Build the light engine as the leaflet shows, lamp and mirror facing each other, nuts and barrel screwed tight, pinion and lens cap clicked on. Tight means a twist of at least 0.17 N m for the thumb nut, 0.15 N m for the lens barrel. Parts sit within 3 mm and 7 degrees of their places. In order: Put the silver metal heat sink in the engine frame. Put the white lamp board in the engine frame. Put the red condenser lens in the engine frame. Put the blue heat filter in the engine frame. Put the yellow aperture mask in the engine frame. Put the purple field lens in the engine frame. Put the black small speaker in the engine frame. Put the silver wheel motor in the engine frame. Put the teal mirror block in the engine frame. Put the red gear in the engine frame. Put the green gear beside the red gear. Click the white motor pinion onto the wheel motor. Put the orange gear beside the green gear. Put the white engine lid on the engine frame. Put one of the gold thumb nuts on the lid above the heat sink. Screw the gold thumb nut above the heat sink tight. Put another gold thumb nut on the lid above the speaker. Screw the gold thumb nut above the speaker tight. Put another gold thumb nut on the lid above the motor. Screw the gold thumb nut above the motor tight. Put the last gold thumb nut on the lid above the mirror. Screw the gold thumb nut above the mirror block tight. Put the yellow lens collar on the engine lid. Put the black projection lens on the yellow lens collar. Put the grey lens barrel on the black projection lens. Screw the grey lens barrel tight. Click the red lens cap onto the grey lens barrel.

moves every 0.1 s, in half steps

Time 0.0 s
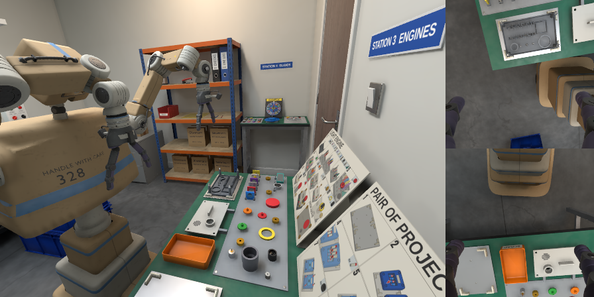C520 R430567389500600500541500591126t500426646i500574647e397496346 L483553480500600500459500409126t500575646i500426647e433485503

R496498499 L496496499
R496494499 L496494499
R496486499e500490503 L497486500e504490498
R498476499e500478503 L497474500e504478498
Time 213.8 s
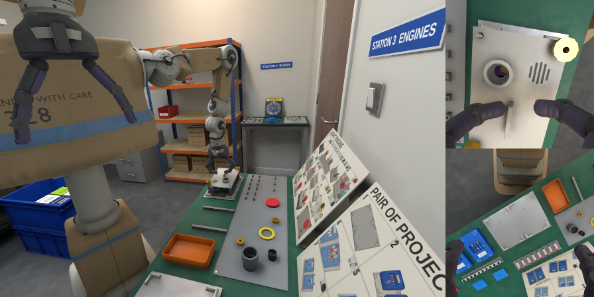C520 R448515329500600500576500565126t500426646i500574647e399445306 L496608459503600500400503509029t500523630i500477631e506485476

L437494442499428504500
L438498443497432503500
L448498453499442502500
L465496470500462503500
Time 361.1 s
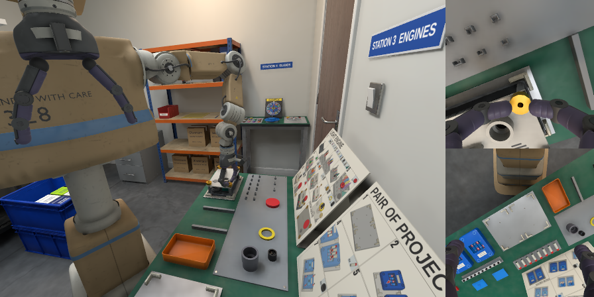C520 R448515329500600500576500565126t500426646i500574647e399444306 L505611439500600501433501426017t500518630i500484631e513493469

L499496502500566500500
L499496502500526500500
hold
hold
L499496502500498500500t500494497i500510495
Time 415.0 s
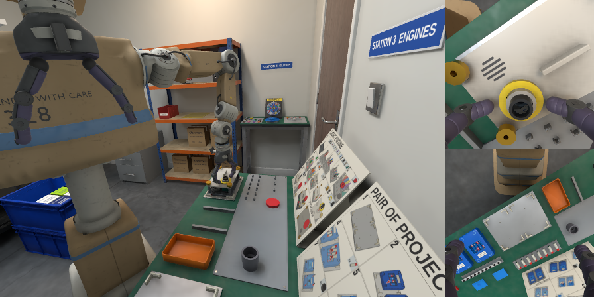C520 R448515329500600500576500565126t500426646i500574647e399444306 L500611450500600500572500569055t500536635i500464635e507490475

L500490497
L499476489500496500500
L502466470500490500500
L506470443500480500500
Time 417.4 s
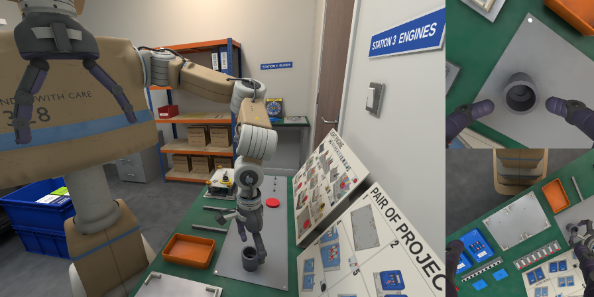C520 R448515329500600500576500565126t500426646i500574647e399444306 L516612354500600500467500594055t500536635i500464635e521517400

hold
hold
hold
L497496503
hold
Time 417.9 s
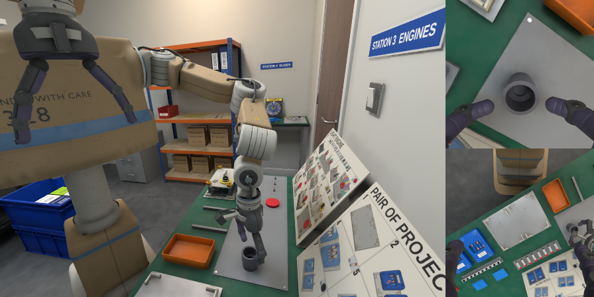C520 R448515329500600500576500565126t500426646i500574647e399444306 L516612354500600500467500594055t500536635i500464635e521517401

hold
hold
L497510500
L496524499
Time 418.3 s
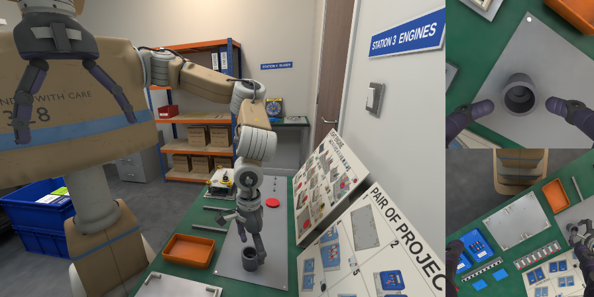C520 R448515329500600500576500565126t500426646i500574647e399444306 L516614355500600500467500594055t500536635i500464635e521518401

L497530500
L497528500
L497516500
hold
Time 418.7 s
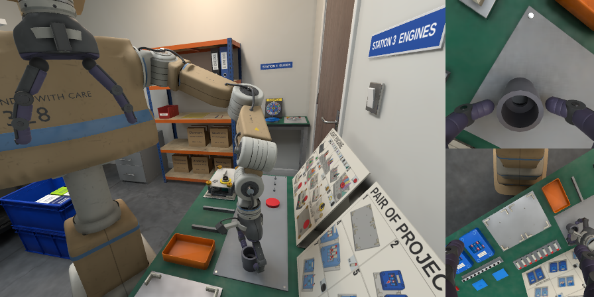C520 R448515329500600500576500565126t500426646i500574647e399444306 L516619354500600500467500594055t500536635i500464635e519521399

hold
L497496500
Lt500497497i500505495
Lt500495495
Lt500496496i500505496
Lt500498498i500504499
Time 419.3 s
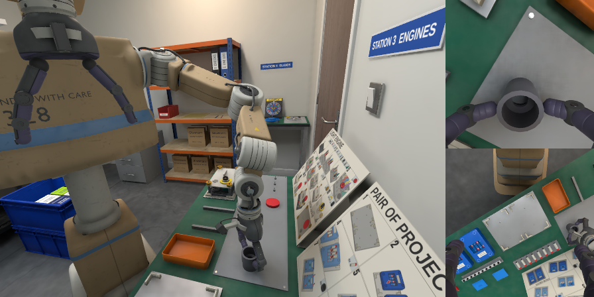C520 R448515329500600500576500565126t500426646i500574647e399444306 L516619354500600500467500594046t500532631i500469631e519521399

Li500505500
Lt500498500i500502500
Lt500500502i500503499
Lt500497501i500506497
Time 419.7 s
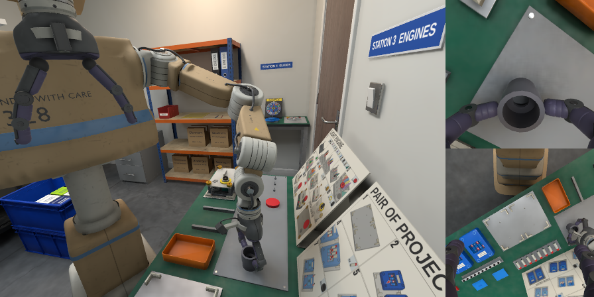C520 R448515329500600500576500565126t500426646i500574647e399444306 L516619354500600500467500594044t500532631i500472631e519521399

L497492500t500494499i500510496
L497476500
L497454500500498500500t500493496i500509497
L497430503500494500500i500509498
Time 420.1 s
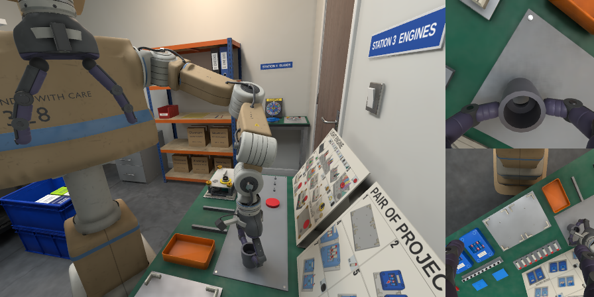C520 R448516329500600500576500565126t500426646i500574647e399444306 L516615354500600500466500594041t500531631i500473630e520519400

L497414510500488500500e522448511
L493418533500478500500e528436526
L488432563503468500500e529432546
L484460594502462501500e525454570
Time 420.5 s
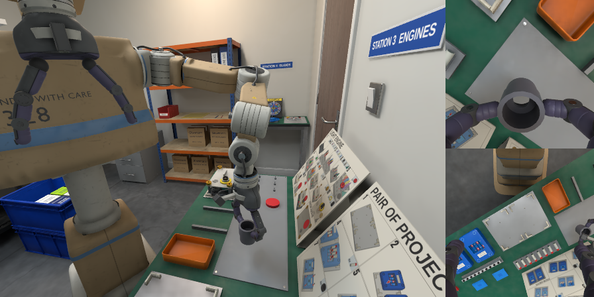C520 R448516329500600500576500565126t500426646i500574647e399444306 L515600361501600499453501588041t500530630i500473630e526507407

L480482614502460501500e518478594
L479496618502460501500e509496601
L479498621502460501500e499500607
L481498619502460501500e491494607
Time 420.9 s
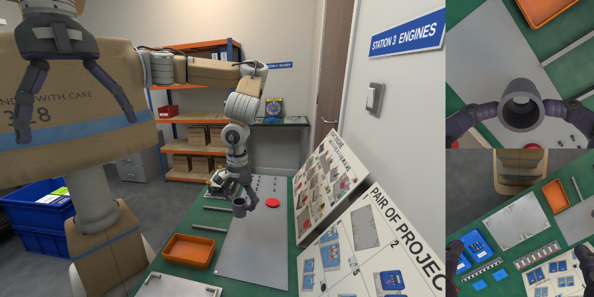C520 R448515330500600500576500565126t500426646i500574647e399444306 L511598385501600500430501571041t500530630i500473630e528504428

L479498624502460501500
L479496621502460501500
L479496618502460501500
L481498619502460501500
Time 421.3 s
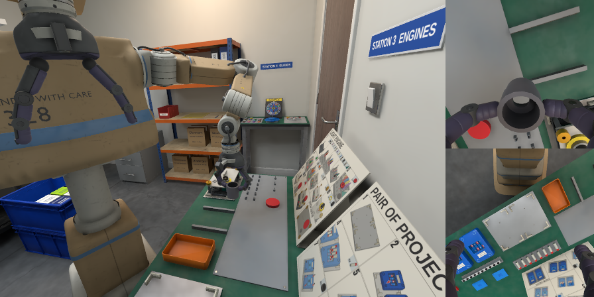C520 R448515329500600500576500565126t500426646i500574647e399444306 L507597410500600500412500547041t500530630i500473630e522501454

L481498619500460500500
L481498619500460500500
L481496619500460500500
L482498605500466500500
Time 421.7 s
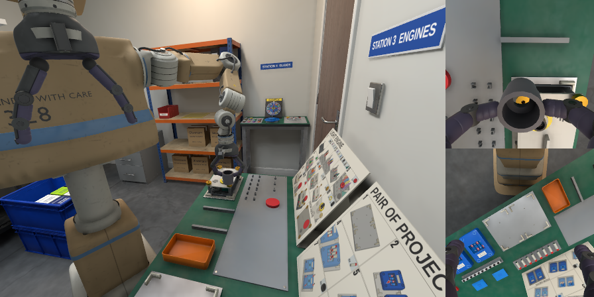C520 R448515329500600500576500565126t500426646i500574647e399444306 L504598435500600500402500520041t500530630i500473630e506492476

L484502591500470500500
L489510566500478500500
L492514543500486500500e476494516
L495510522e487502510
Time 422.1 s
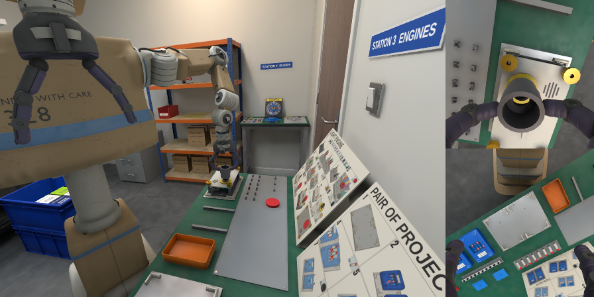C520 R448515329500600500576500565126t500426646i500574647e399444306 L501600450500600500400500504041t500530630i500473630e496486484

L496502507500498500500
hold
hold
hold
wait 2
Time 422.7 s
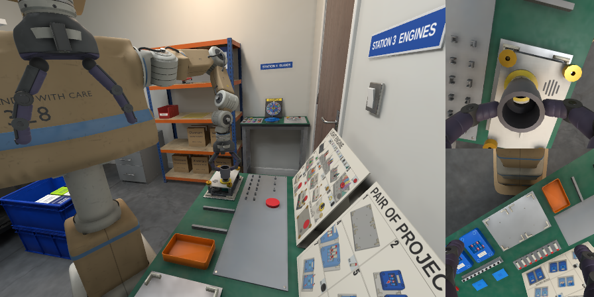C520 R448516329500600500576500565126t500426646i500574647e399444306 L501601451500600500400500503041t500530630i500473630e496487484

L497498497
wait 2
L497496500
hold
L497498500500500497500
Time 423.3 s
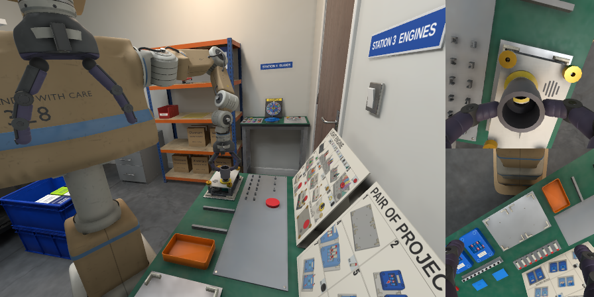C520 R448515329500600500576500565126t500426646i500574647e399444306 L501601450500600500400500503041t500530630i500473630e496487484

L496502499502500494500
L496504499502494494500
L497504500503484497500
L499502502501476498500
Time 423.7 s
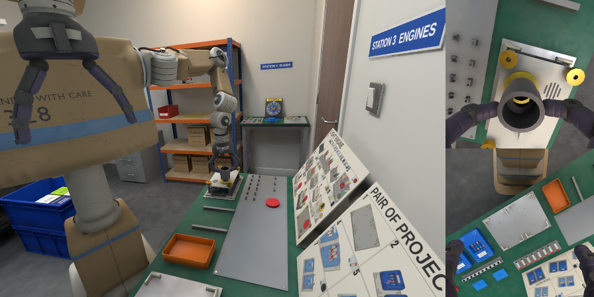C520 R448515329500600500576500565126t500426646i500574647e399444306 L501602450502600502400503498041t500530630i500473630e497488484

L499502502500472500500
L497502500500478500500
L497504500500488500500
L497502500
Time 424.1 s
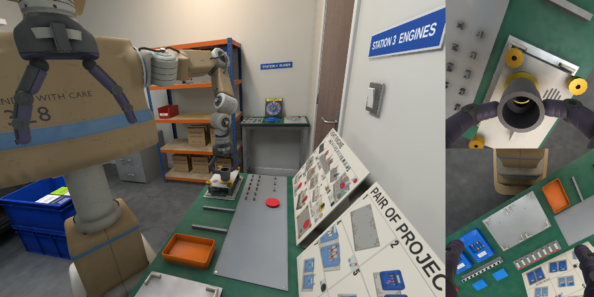C520 R448515329500600500576500565126t500426646i500574647e399444306 L501603451502600503402503483041t500530630i500473630e498488483

L497500500
hold
hold
L497496500500546500500
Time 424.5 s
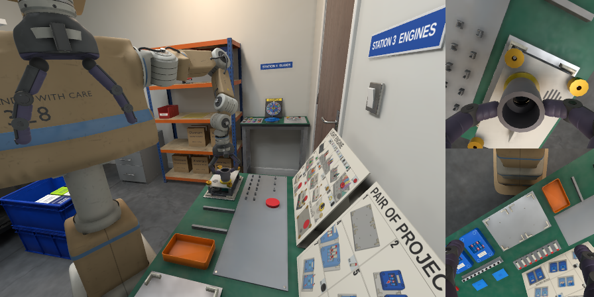C520 R448515329500600500576500565126t500426646i500574647e399444306 L501604451502600502401502486041t500530630i500473631e498488483

L498498499502590501500
L498498499503608503500e505504497
L498496499503610503500
L497496497503610503500
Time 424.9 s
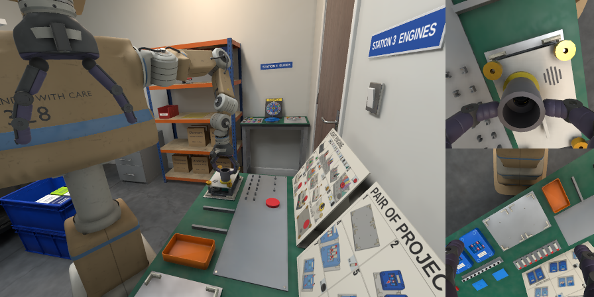C520 R448515329500600500576500565126t500426646i500574647e399444306 L501604450502600502419500559041t500531630i500473630e499488482

L497498497503612503500
L496498499503612503500e500500500
L496496499503612503500
L496496499503612503500
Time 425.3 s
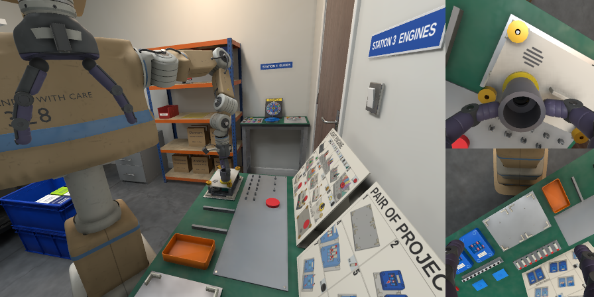C520 R448516329500600500576500565126t500426646i500574647e399445306 L501604450502600502487498599041t500531630i500473630e499488482

L496498499503610503500
L494496500503612503500
L494496500503612503500
L494496500503614503500e499504502
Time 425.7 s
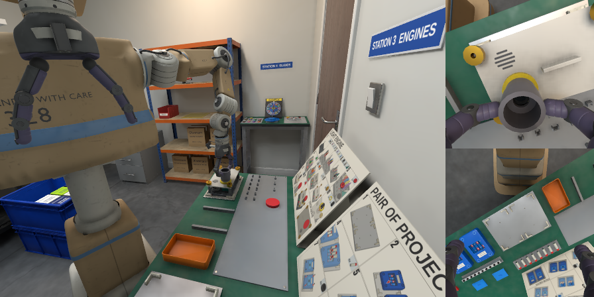C520 R448516329500600500576500565126t500426646i500574647e399445306 L500604450502600502563497578041t500531631i500474630e501487481

L494496500503610503500
L494496500503610500500
L496498502503614500500
L496496502503612503500
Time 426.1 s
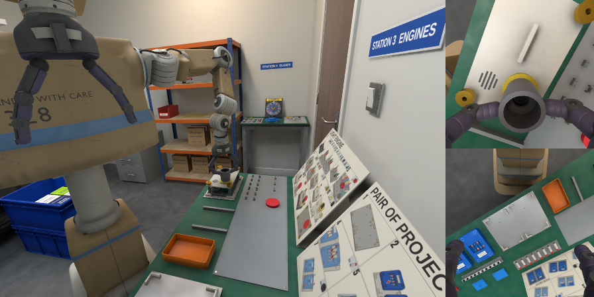C520 R448516329500600500576500565126t500426646i500574647e399444306 L500604450502600502600498508041t500531630i500474630e501487481

L496496502503610503500
L496498502502610501500e499500502
L496496502503612500500
L497496503503610500500
